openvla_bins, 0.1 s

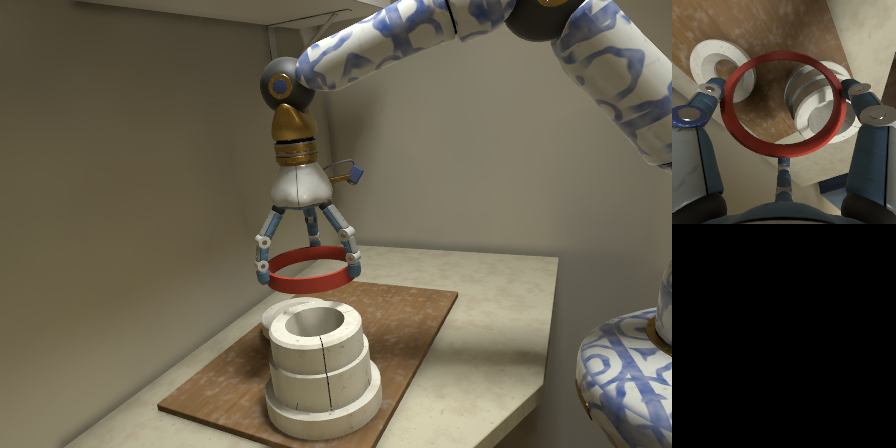R -37 56 679, 11 96 27, -4 28 -96, 132, tips 0 -75 147, 63 37 147, -63 37 147. Base. Camera 420, -11 -96 -27

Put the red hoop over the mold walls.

127 133 112 128 128 128 209 128 128 128 128 128 128 128 128 128 128 128 128
